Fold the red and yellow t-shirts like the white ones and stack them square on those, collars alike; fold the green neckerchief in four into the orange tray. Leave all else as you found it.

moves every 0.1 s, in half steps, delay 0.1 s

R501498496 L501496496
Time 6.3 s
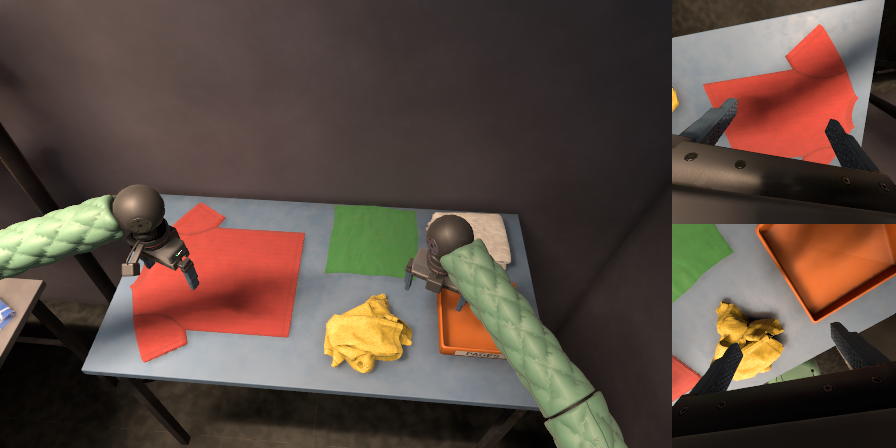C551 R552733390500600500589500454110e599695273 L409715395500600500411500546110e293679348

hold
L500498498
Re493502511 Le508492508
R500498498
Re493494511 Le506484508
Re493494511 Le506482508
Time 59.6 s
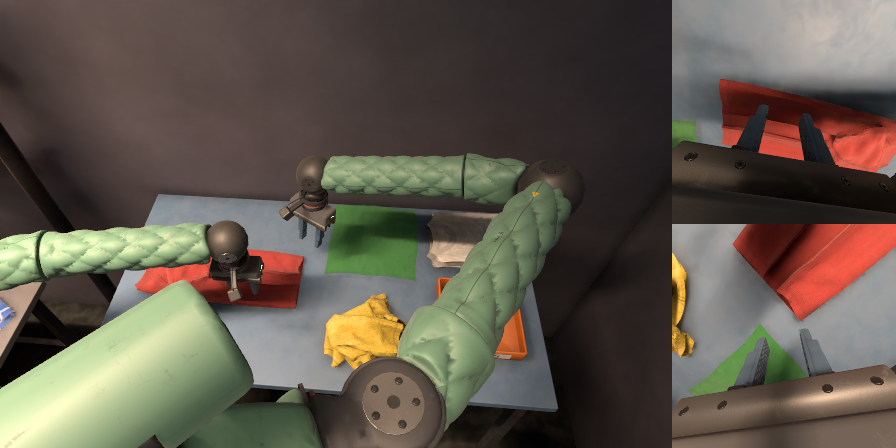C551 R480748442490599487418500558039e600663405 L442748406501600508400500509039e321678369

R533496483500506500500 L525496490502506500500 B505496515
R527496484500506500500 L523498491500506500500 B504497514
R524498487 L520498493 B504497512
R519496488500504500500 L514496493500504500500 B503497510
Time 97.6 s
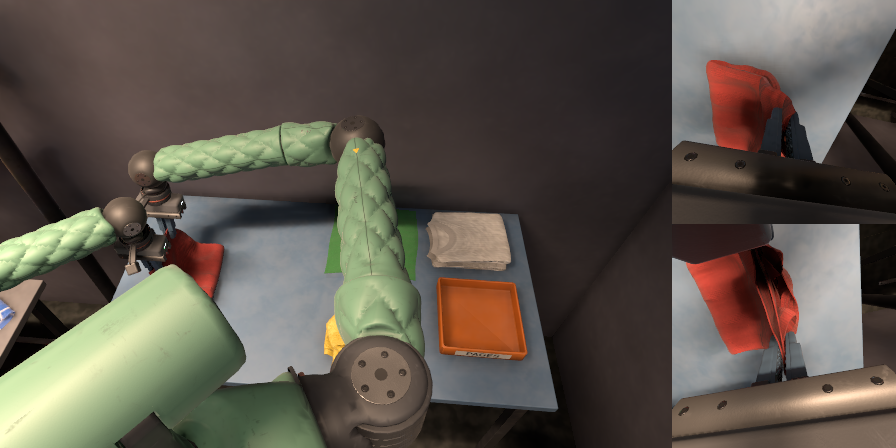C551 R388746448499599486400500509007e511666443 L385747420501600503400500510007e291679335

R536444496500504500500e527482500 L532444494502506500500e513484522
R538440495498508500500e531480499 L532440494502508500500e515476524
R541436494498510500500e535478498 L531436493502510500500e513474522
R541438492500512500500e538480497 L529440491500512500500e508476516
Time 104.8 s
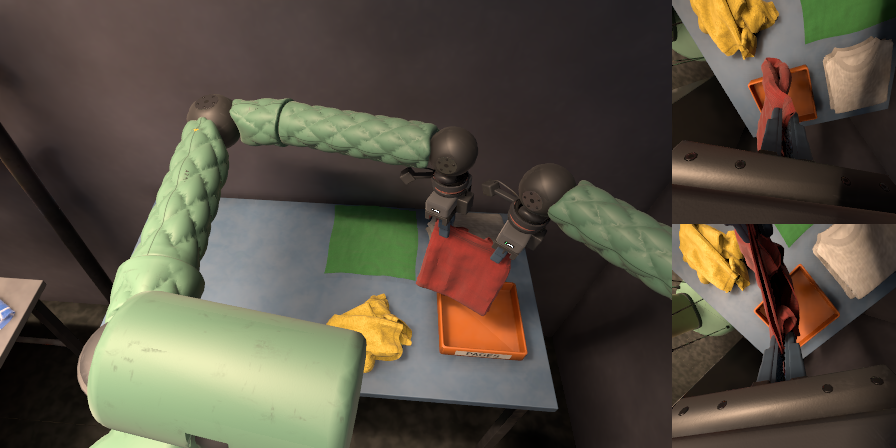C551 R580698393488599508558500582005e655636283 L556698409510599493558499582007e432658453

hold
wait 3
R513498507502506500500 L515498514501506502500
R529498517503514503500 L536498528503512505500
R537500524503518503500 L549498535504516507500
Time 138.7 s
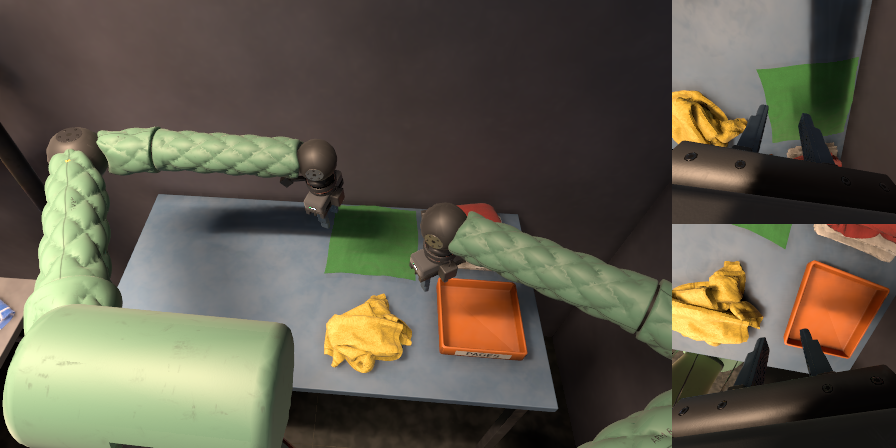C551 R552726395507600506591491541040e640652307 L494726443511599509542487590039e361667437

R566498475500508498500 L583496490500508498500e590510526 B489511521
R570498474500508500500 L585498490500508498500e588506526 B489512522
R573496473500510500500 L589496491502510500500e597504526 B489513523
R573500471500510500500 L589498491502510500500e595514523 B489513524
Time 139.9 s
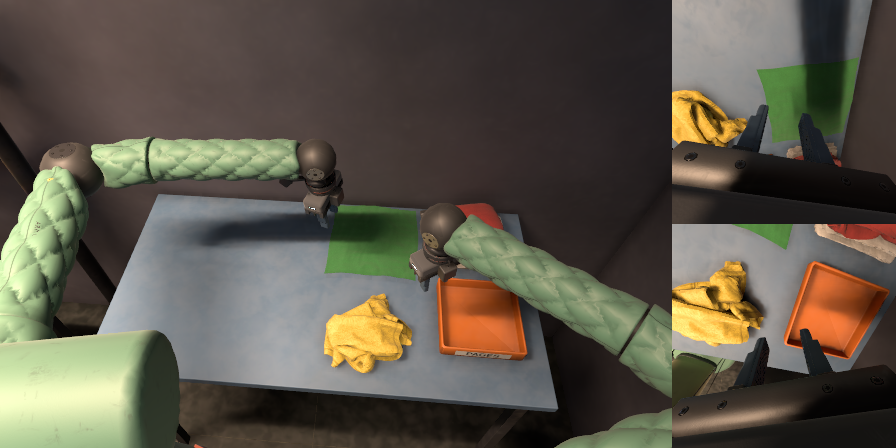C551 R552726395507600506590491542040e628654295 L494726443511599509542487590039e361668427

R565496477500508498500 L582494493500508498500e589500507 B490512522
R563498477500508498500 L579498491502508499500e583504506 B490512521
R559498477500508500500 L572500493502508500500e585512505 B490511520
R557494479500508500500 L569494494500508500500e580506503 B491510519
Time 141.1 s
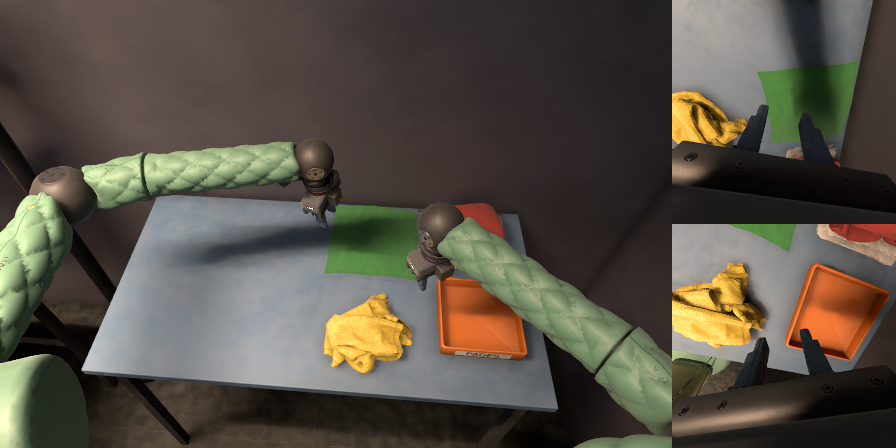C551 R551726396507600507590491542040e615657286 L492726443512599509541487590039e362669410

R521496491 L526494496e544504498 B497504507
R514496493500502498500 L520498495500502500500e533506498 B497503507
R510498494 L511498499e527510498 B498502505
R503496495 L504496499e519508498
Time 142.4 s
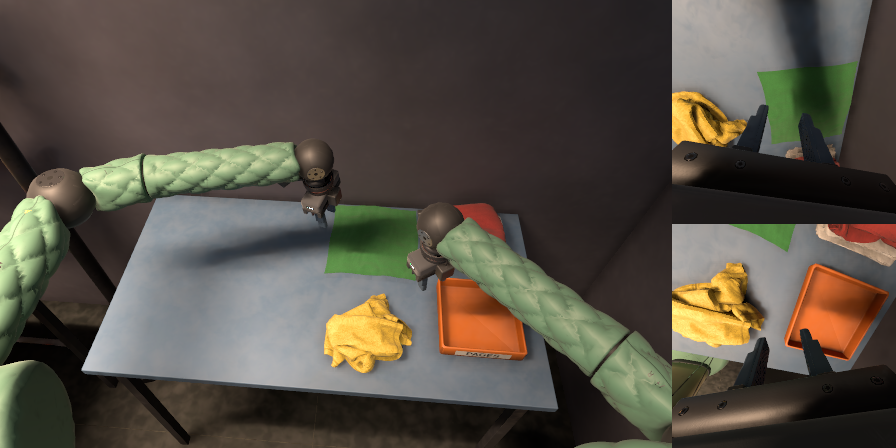C551 R551726396508599507590490542040e613658285 L492726443511599510541487590039e363668407

L491498452499494498500
L486502431497492497500
L486504416497490497500e486518499
L485510410495488497500e486518499
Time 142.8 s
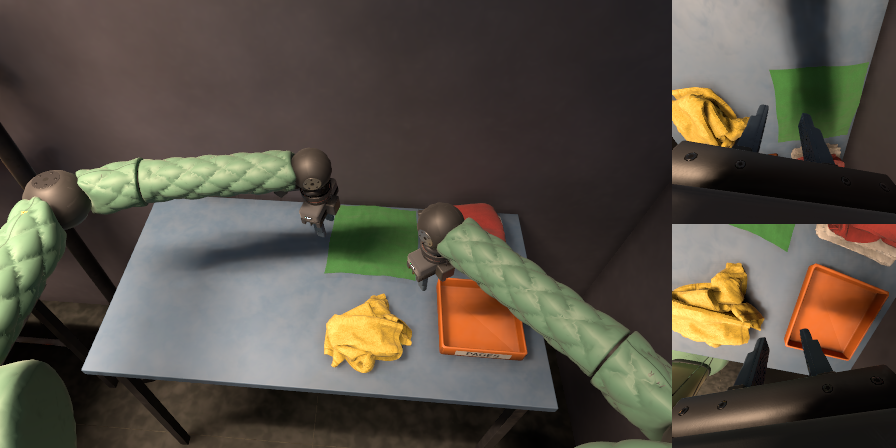C551 R551726396508599507590490542040e613658285 L491726434512599509538487592039e359670407

L487514410495488497497e486520499
L487522412495490497500e490528498
L489524411493490496500e493536496
L490528413493488496500e497540495
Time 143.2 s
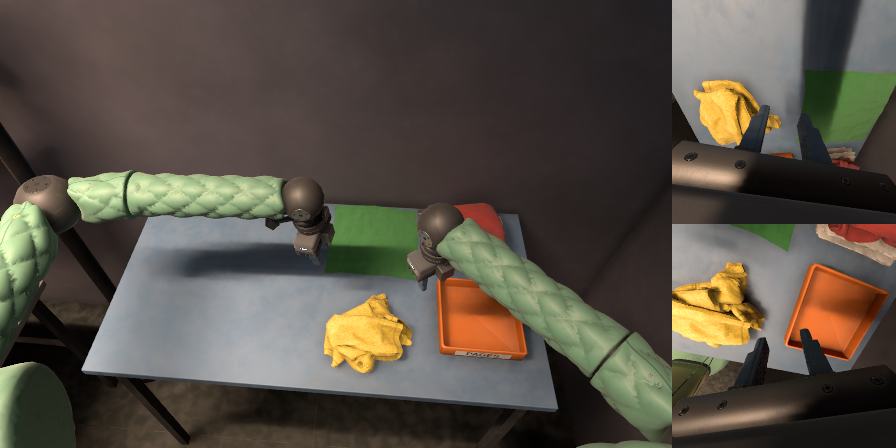C551 R551726396508599507590490542040e613659285 L488730415514599507529489595036e354673407

L489534413493488496500e497540495
L490538415493488496500e497540495
L491540421493490496500
L496548425493490496500
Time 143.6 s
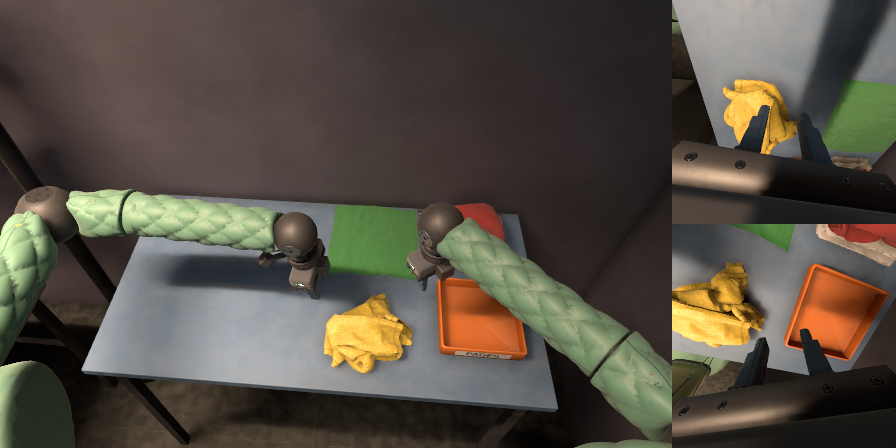C551 R551726396508599507590490542040e613658285 L487738397517599503520493598036e352680406

L502558433493490496500
L509566440495490497500
L512568450495492497500
L512556462497494497500
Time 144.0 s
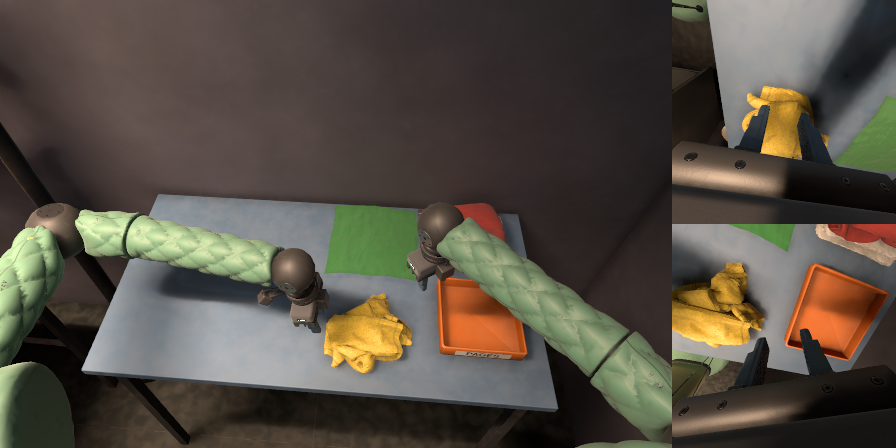C551 R551726396508599507590490542040e613658285 L487750382519598500513498599036e352691404

L506536475497496497500
L501514488
hold
hold
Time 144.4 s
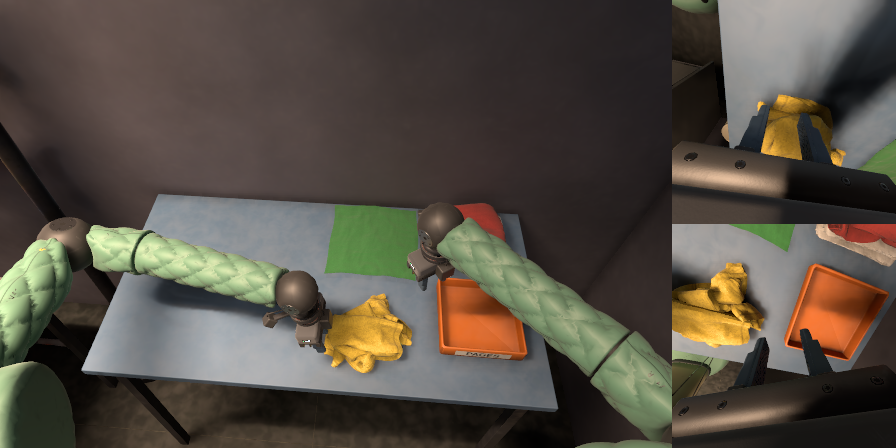C551 R551726396508599507590490542040e613658285 L489760377521598498509500600036e354699402

hold
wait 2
L496498499
L494498499e504496501
hold
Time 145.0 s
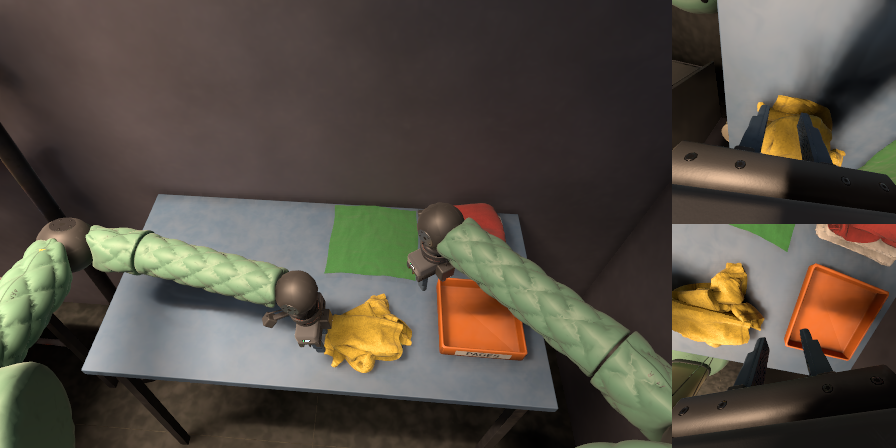C551 R551726396508599507590490542040e613658285 L489760377521598498509500600036e354699402

hold
hold
L498504500
L500514500501500502500
L502522499
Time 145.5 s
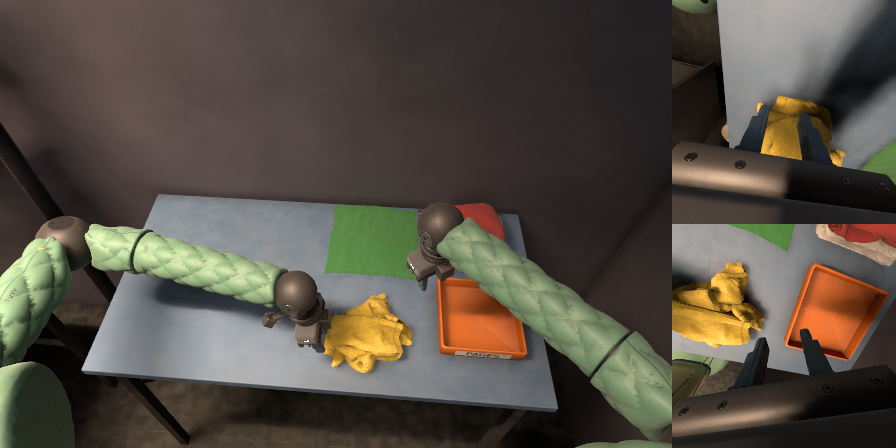C551 R551726396508599507590490542040e613658285 L489760377521598498509500600036e354698403

L505528497501500504500
L504530499501500504500
L506528499501500504500
L507528498501500504500
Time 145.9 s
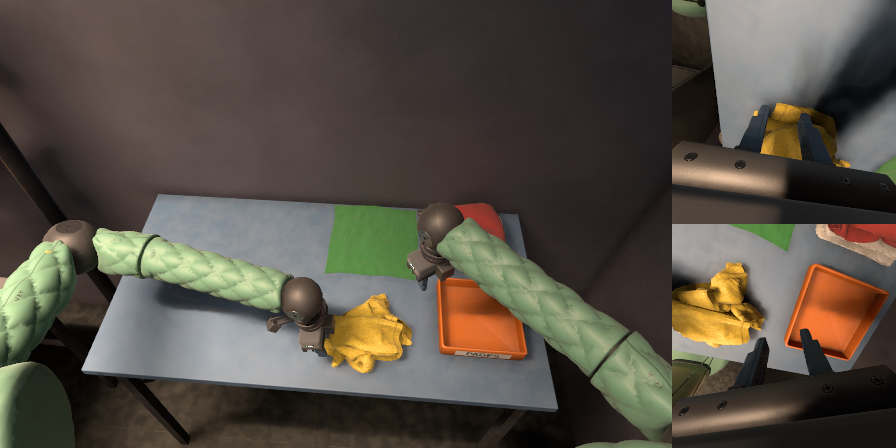C551 R551726396508599507590490542040e613658285 L490766377518598499509500600036e357700402

L507526496501500504500
L505520497501500504500
L502512499
hold
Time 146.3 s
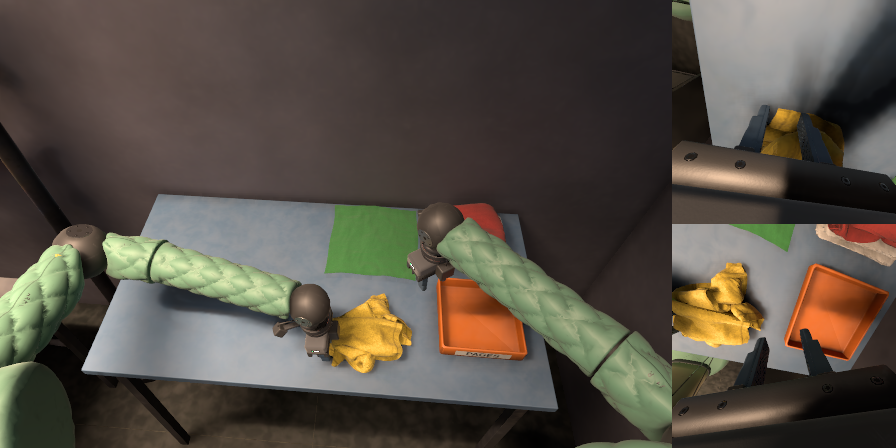C551 R551726396508599507590490542040e613658285 L492772377514599499509500600036e361703401

L500502498
hold
hold
L500502500498500500494
L500502502498500500488
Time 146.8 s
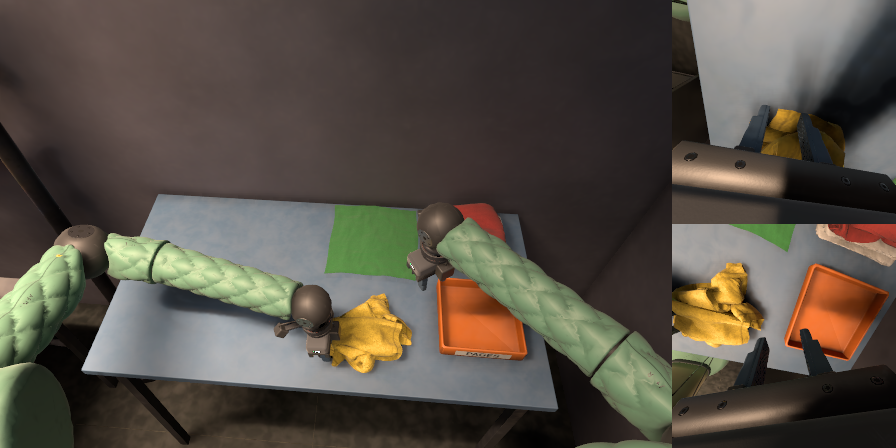C551 R551726396508599507590490542040e613658285 L492773377514599500509499600036e361703401

hold
L498502500500500500490
L498502501500500500490
L498502501498500500497
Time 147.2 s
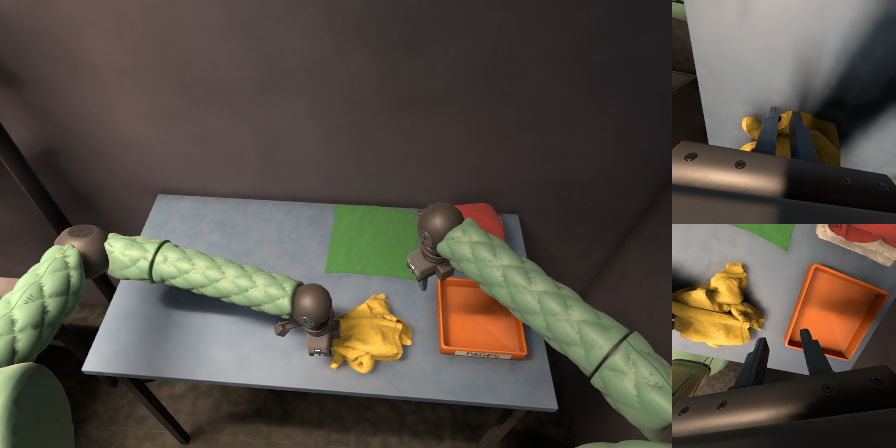C551 R551726396508599507590490542040e613658285 L492773378514599500509499600014e361703401

L500502502
L500502502500500500495
L499502504500500500495
hold
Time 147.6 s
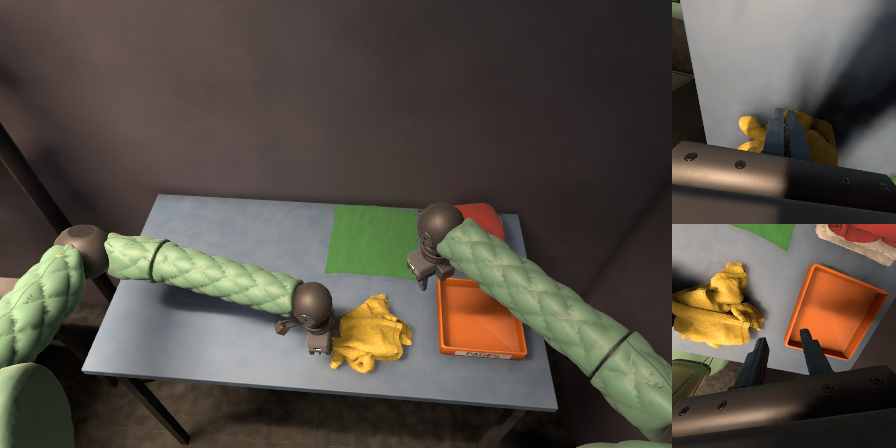C551 R551726396508599507590490542040e613658285 L492773378514599499509500600003e361703401

hold
hold
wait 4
L487482501
L476460504
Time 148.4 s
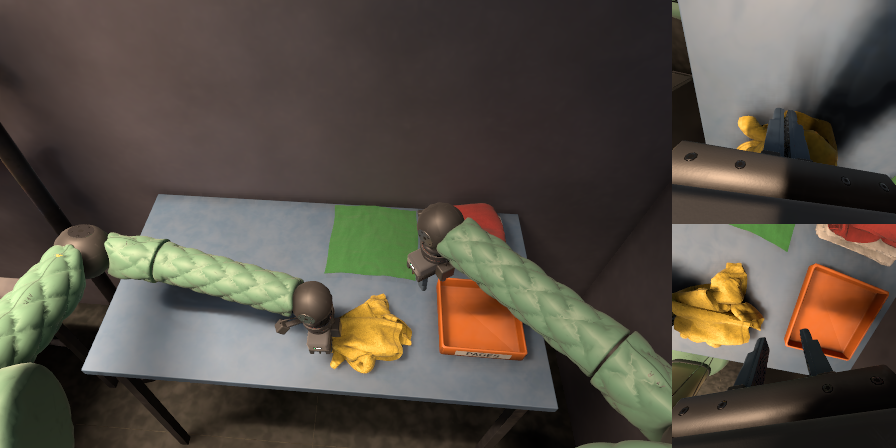C551 R551726396508599507590490542040e613658285 L492773379514599499509500600003e361703401

L467434508e477462511
L463420509e470452513
L463414509
L464414512
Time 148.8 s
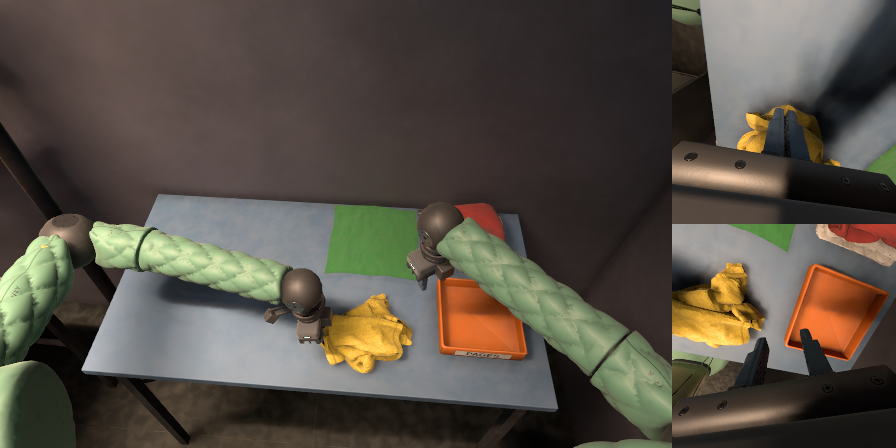C551 R551726396508599507590490542040e613658285 L487763380514599499509500600003e355695403

L466412512
L468412513
L472412512
L474410514e482450506
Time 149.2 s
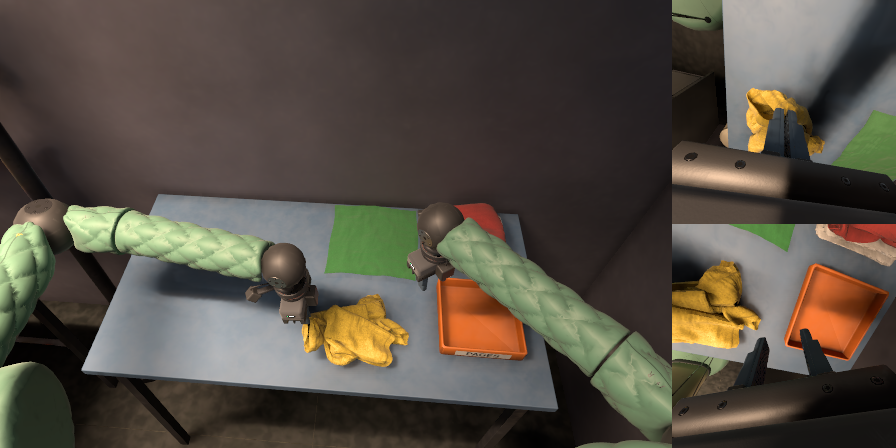C551 R551726396508599507590490542040e613658285 L479742383514599499509500600003e347685405

L476410515500500498500e478450505
L475410517503500497500
L477412517503500495500
L479410518504500493500
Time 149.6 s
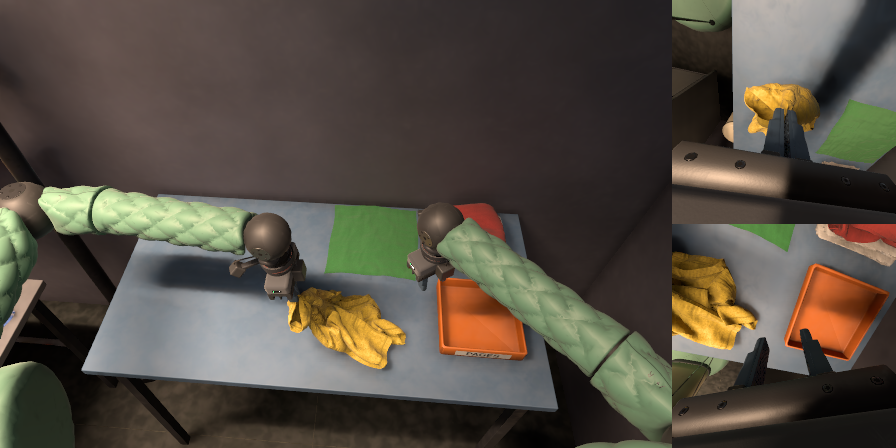C551 R551726396508599507590490542040e613659285 L474724387515599500509499600003e341674406

L479414519504500491500
L481412520505500489500
L483408520505500489500e476460496
L483408518505498489500
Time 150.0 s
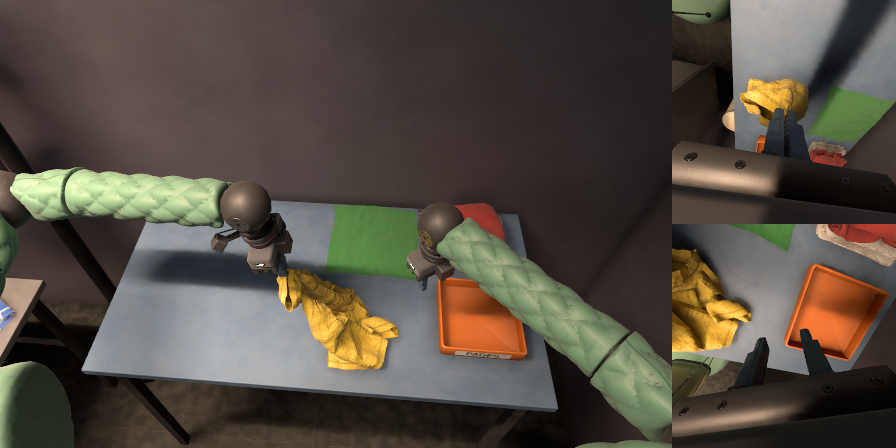C551 R551726396508599507590490542040e613659285 L470705392522598503509495599003e334666405

L484408517507498487500
L486412517507500487500
L487406518507500487500
L490410514507500489500
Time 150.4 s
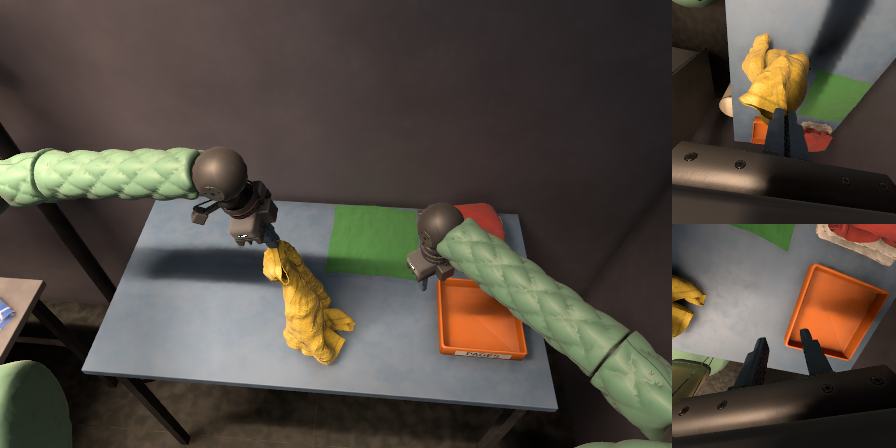C551 R551726396508599507590490542040e613658285 L467685396530595508508489599003e327657404

L491408510507500489500
L492408508507500489500e495464495
L492406508507498489500e493460494
L494406509507498489500
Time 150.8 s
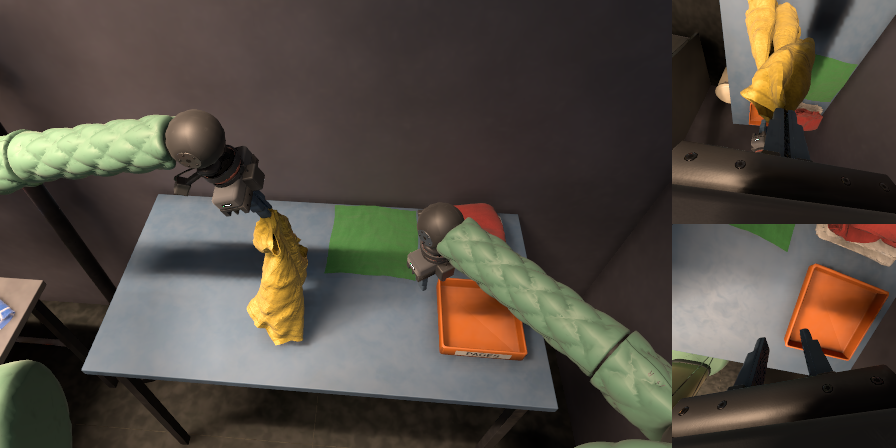C551 R551726396508599507590490542040e613658285 L466668399537592512507485599003e324649403

L494404509507500487500
L492410508507500489500
L492406508507500487500
L494406507507498487500
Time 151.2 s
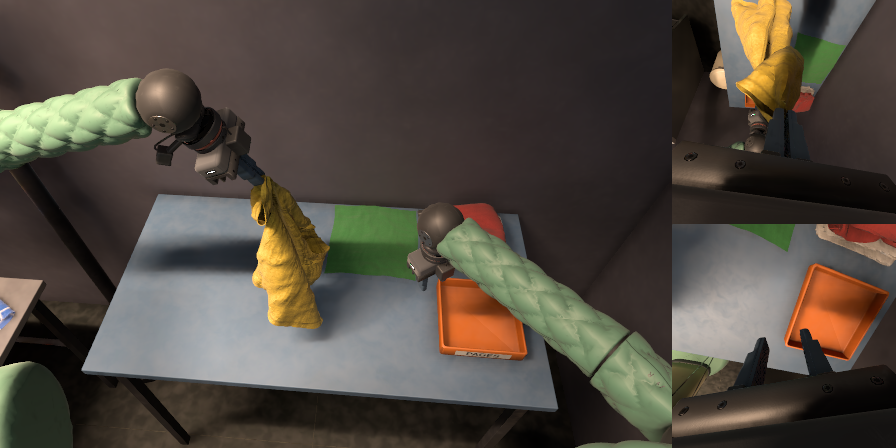C551 R551726396508599507590490542040e613658285 L464646401545588517505479598003e322641401

L495406505509498488500e501466494
L498410501509500488500e501466494
L496430501506500491500
L496452501504500493500
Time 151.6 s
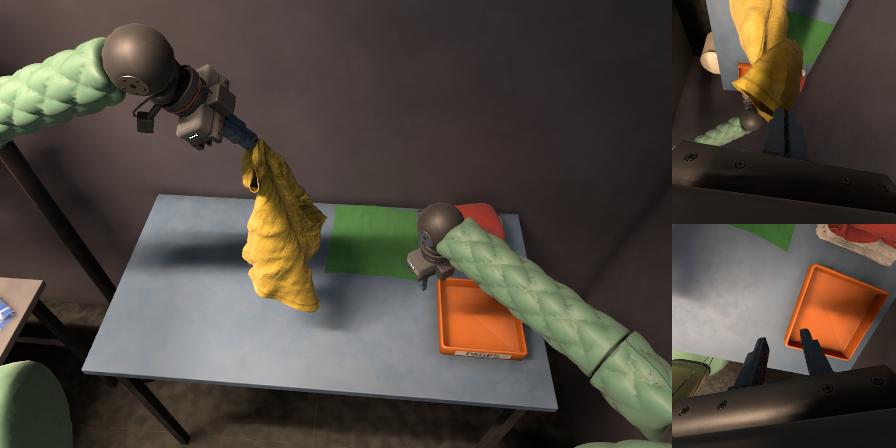C551 R551726396508599507590490542040e613658285 L464627403552582522502473596003e321633399

L498478500503500497500
hold
hold
hold
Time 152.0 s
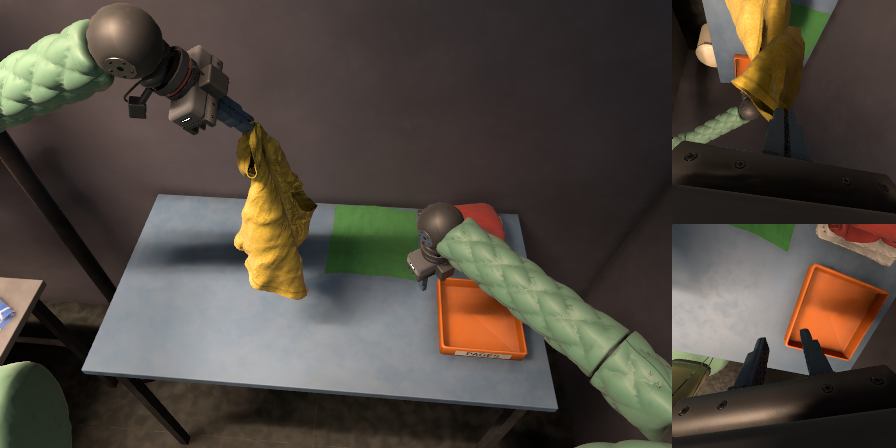C551 R551726396508599507590490542040e613658285 L464621404555580524501471596003e321631399

hold
hold
L495496495
hold
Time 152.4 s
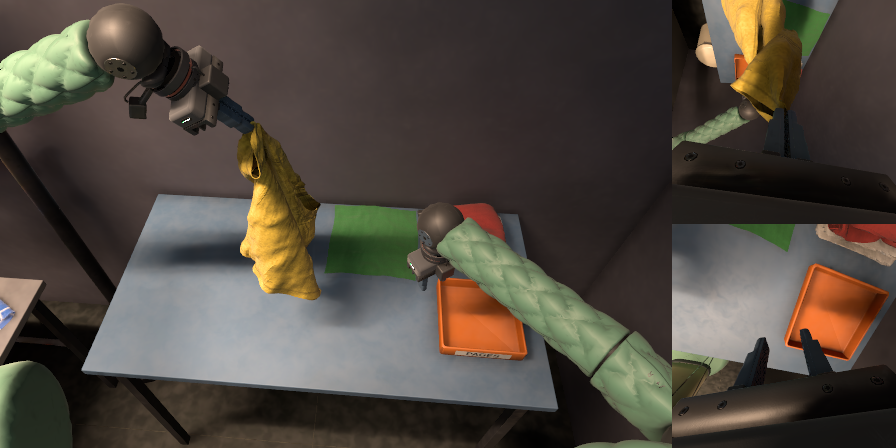C551 R551726396508599507590490542040e613658285 L464621403555580524501470596003e321631399

hold
hold
hold
hold
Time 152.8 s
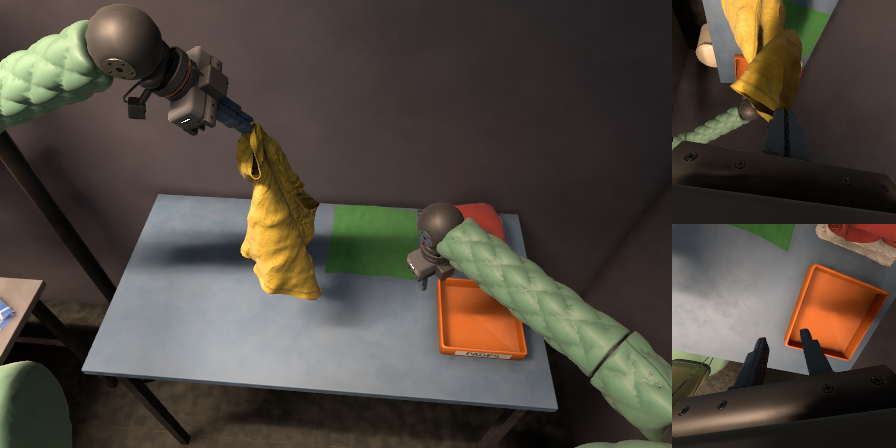C551 R551726396508599507590490542040e613658285 L464621403555580524501470596003e321631399

hold
hold
hold
hold
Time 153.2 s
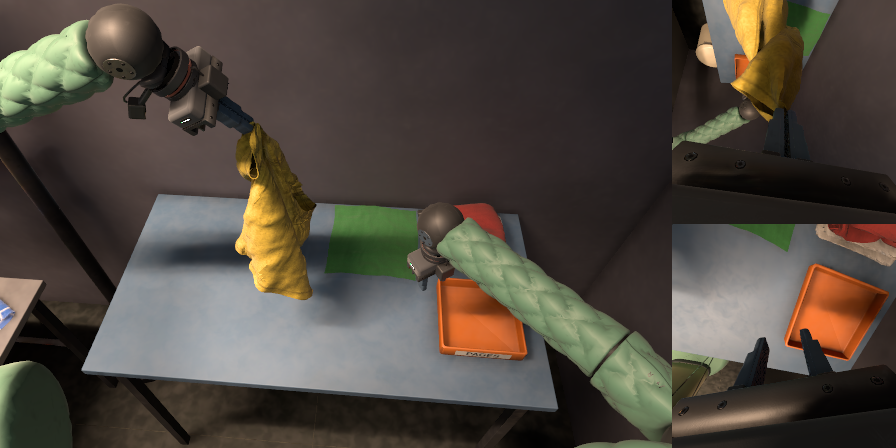C551 R551726396508599507590490542040e613658285 L464621403555580524501471596003e321631399

hold
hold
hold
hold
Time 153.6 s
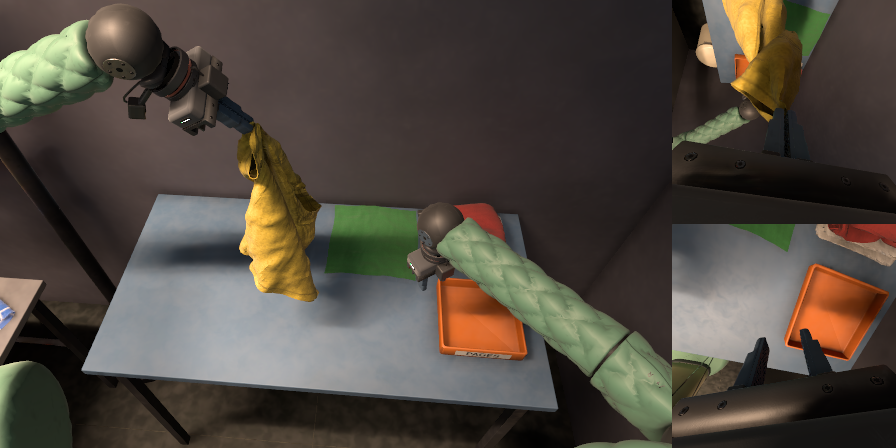C551 R551726396508599507590490542040e613658285 L464621403555580524501471596003e321631399

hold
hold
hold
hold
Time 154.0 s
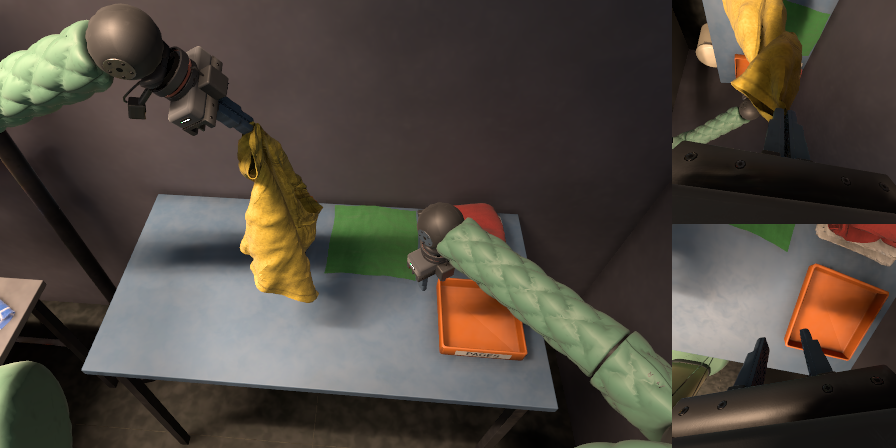C551 R551726396508599507590490542040e613658285 L464621403555580524501471596003e321631399

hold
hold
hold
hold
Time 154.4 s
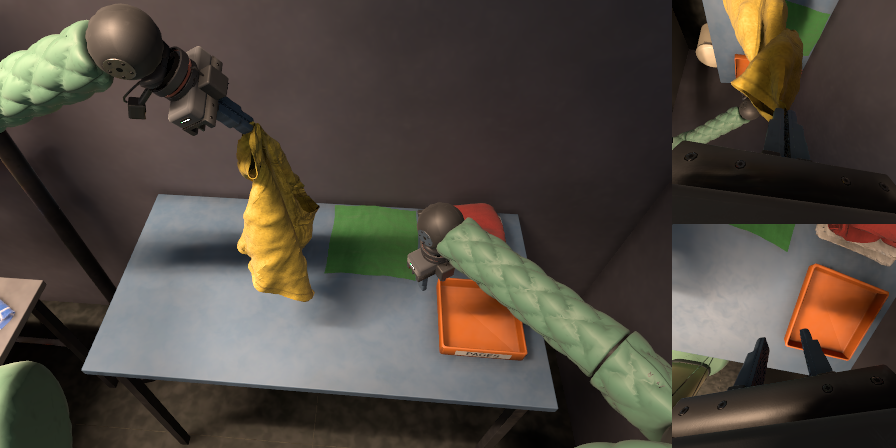C551 R551726396508599507590490542040e613658285 L464621403555580524501471596003e321631399

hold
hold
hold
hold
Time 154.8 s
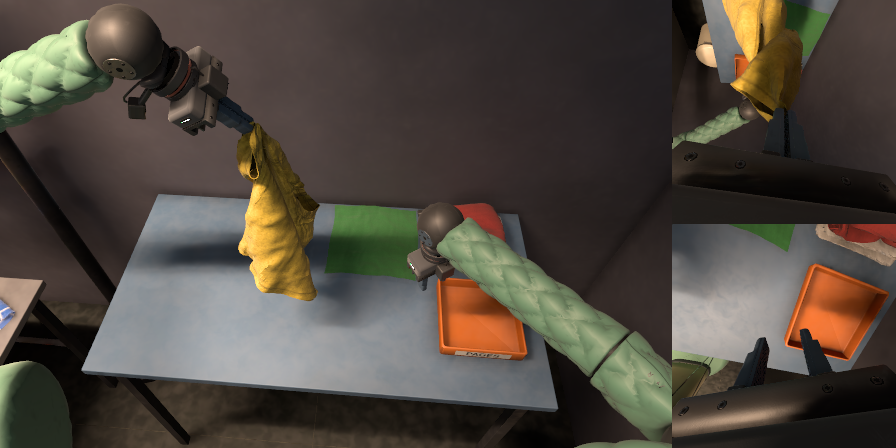C551 R551726396508599507590490542040e613658285 L464621403555580524501471596003e321631399

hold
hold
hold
R494494501501508504500
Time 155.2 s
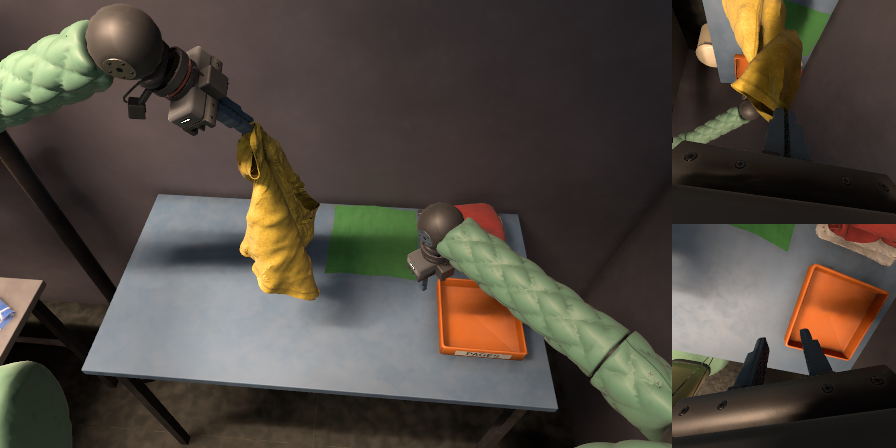C551 R551726396508599507590490542040e613658285 L464621403555580524501471596003e321631399

R487492501501516511503
R483490504502522517500
R480488505501526521500
R480488505501528523500
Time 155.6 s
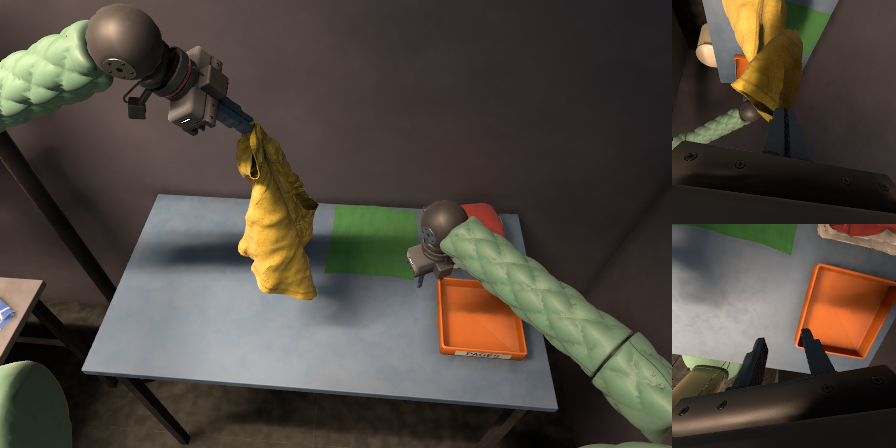C551 R549725396501600507594496533043e613658284 L464621403555580524501471596003e321631399

R480488505498528524500
R480486505498528524500
R480486505497528522500
R480488505497528522503
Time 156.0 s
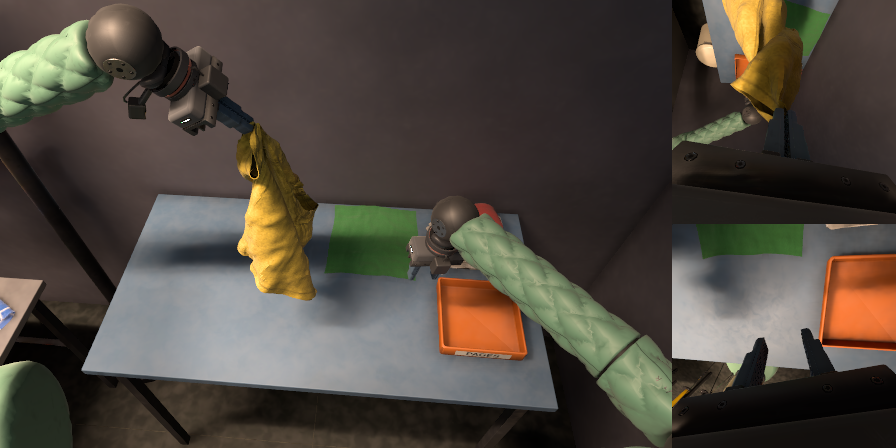C551 R545723398485599507598514512043e613659283 L464621403555580524501471596003e321631399

R480490507494528523500
R480488505494528523500
R478486505492526523500
R478488505492526523500
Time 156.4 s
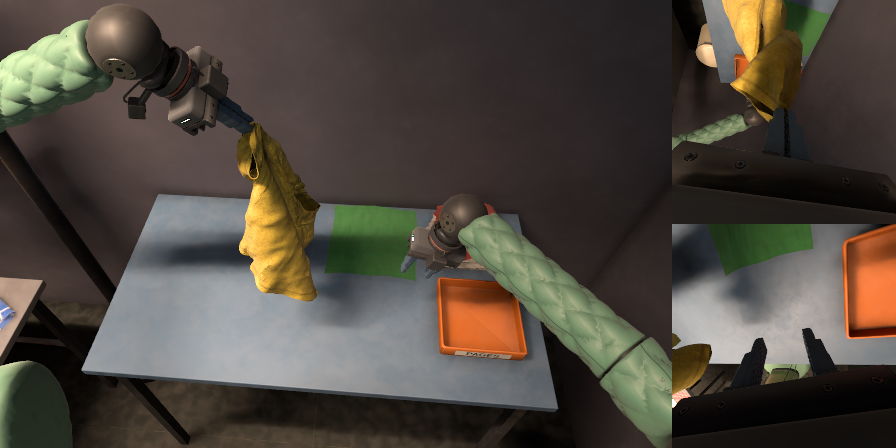C551 R541721400471595508595530491046e613660282 L464621403555580524501471596003e321631399

R480490505490526522500
R480488505488526522500
R480488505488526524503
R480488505488524524500
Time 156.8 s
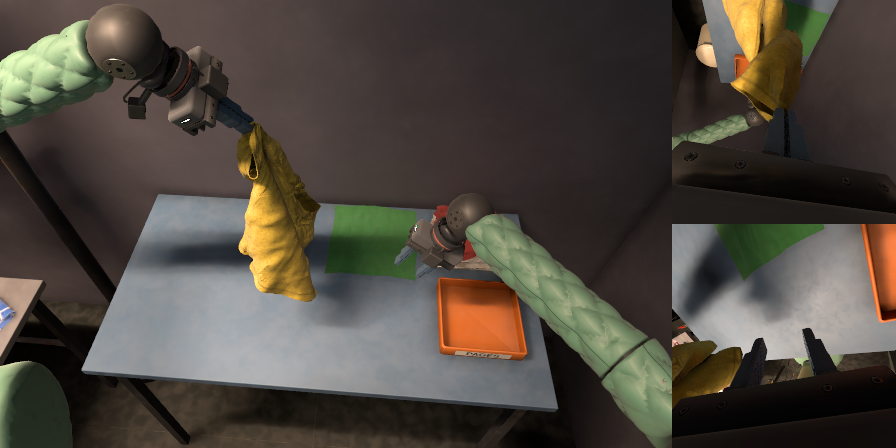C551 R537719401456590508585544470046e613660281 L464621403555580524501470596003e321631399

R480488505488524524504
R478488505486522523500
R478488505484522523500
R480488505484522523500e498498518 Le505508503
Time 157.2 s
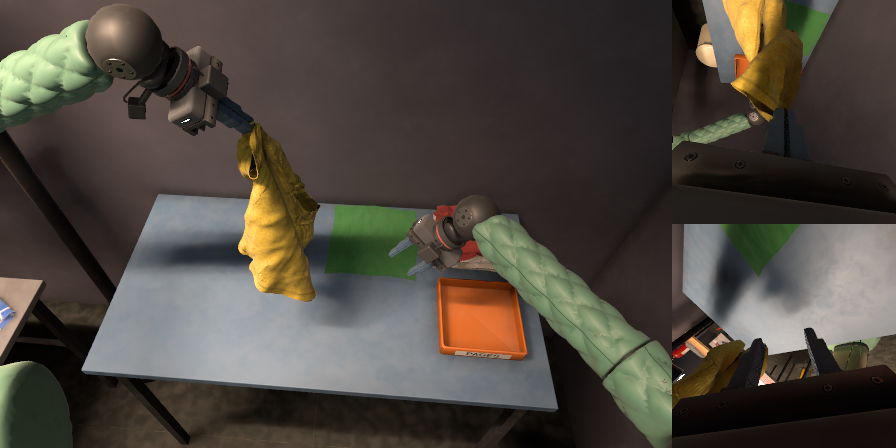C551 R533717403441580509566554449050e613661281 L464621403555580524501470596003e321631399

R480488507482522522503
R480486505482520522500
R478488505482520522500
R480488505482520522500
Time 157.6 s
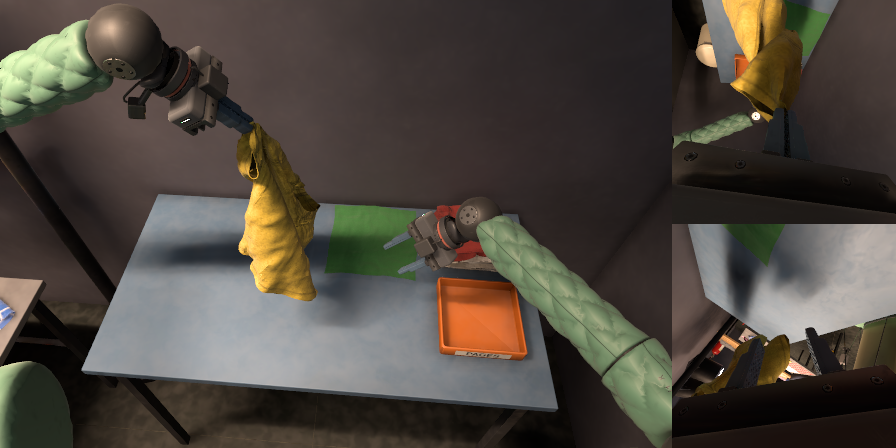C551 R529716405431572509549556433053e613661282 L464621403555580524501471596003e320631399

R480488505480518524500
R480488505478518523500
R478488505478518523503
R478488505478516523500
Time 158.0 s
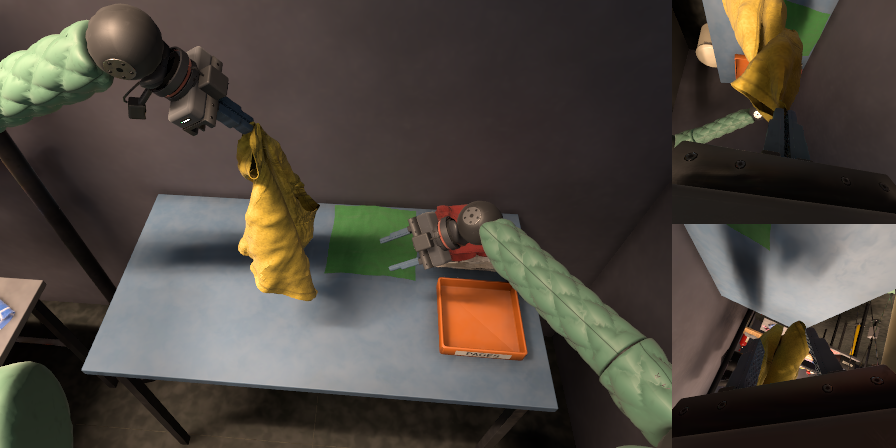C551 R525714407420559509527550418053e613662283 L464621403555580524501470596003e321631399

R478488505478514523500
R478488507476514523500
R480488505476514523500
R480488505476512523500
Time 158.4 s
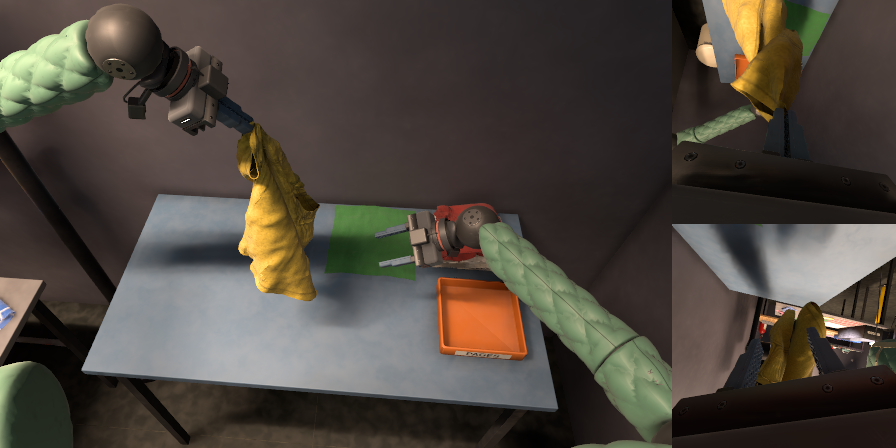C551 R521712408411546509509537408056e613664285 L464621403555580524501471596003e320631399

R480488505476510523503
R478490505476510523500
R478490505474508522504
R483488504479506519500e494520523
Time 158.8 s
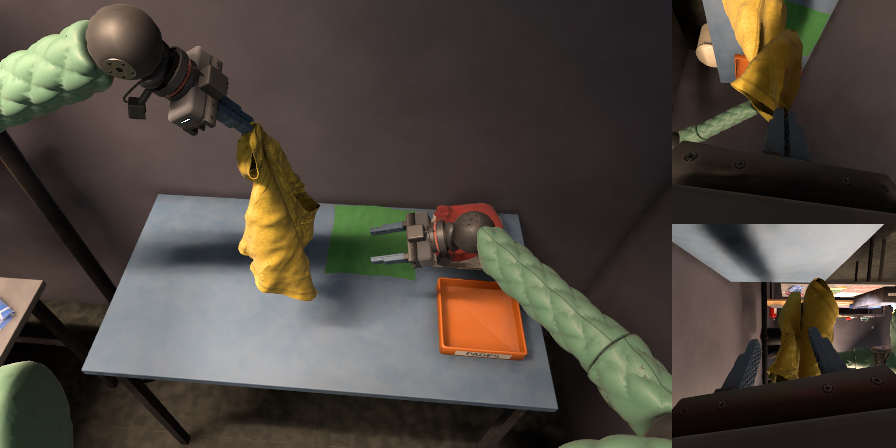C551 R517710410406532510497520402060e612665288 L464621403555580524501471596003e321631399

R487490503484504515500e494538517
R489492501487504511500e496544509
R490494500487504511500e493550513
R490494500487504511500e493546511
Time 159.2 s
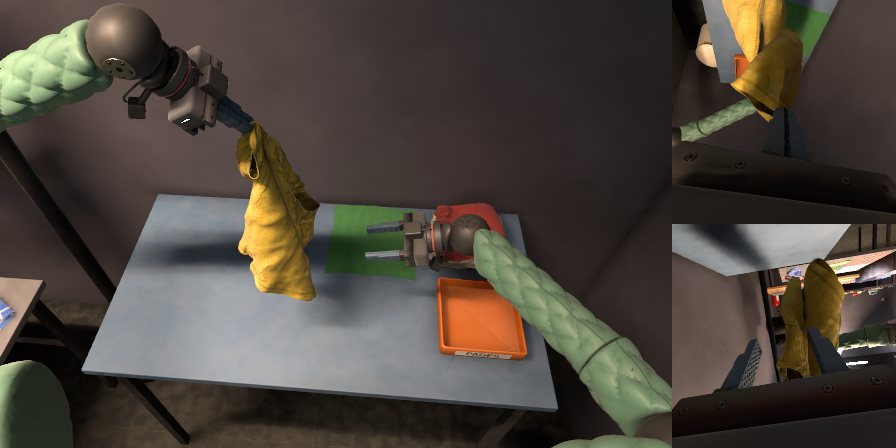C551 R514709411403522509492507401060e612671289 L464621403555580524501471596003e321631399

R492494500489502510500e493538513
R492494500e495526511
Re494516515
hold
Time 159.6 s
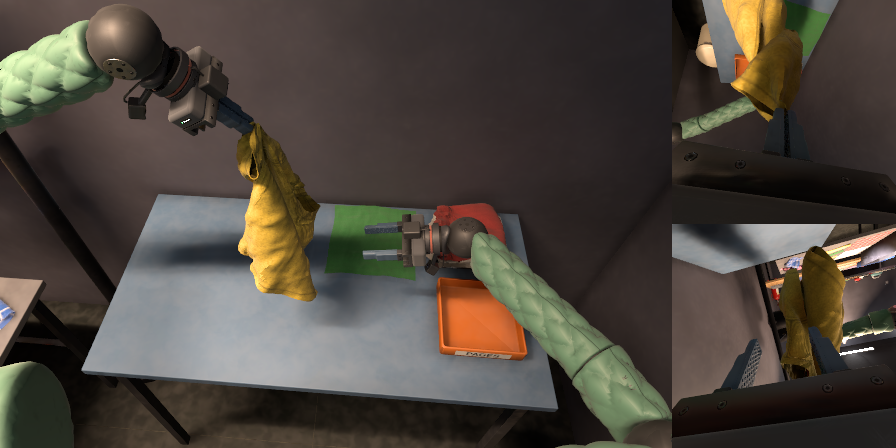C551 R513708411402518509491500400060e611678289 L464621403555580524501471596003e321631399

hold
R499498498
hold
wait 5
R493500496 L497496497500502500500
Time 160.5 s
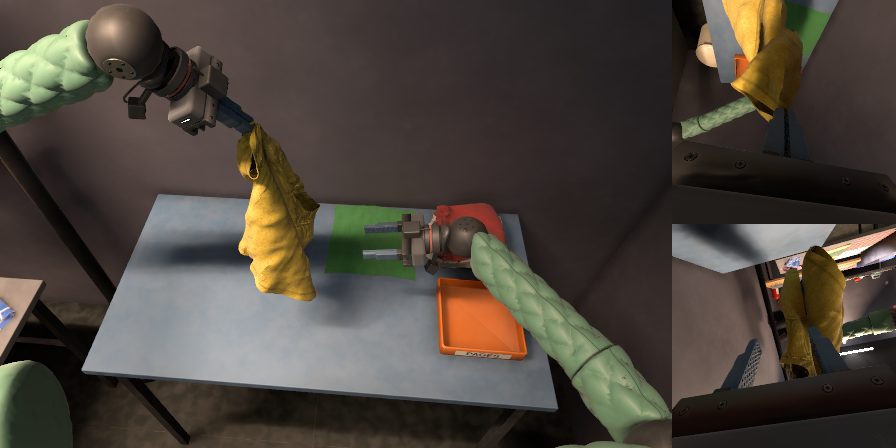C551 R513708411402518509491500400060e611678289 L464621403555580524501471596003e320631399

R487504495 L497496497500506500500
R483506494499500498500 L497498497500512502500
R479508493499500496500 L497498497500514502500
R479510493501500496500 L497496497500514502500
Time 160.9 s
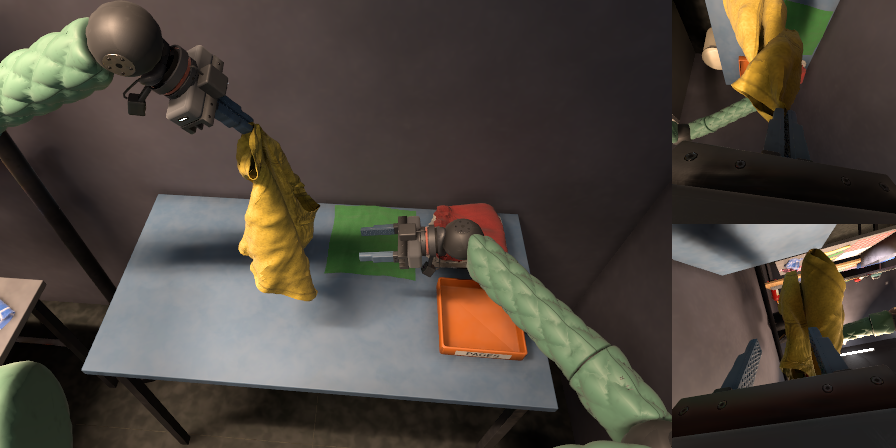C551 R511710411402519509491500400060e611678289 L464621403555581521507471595003e321632399

R479512493501500496500 L497496497500516500500
R479510493499500496500 L497496497500516500500
R477510492499500496500 L497498497500514502500
R478510490 L497496497500514502500
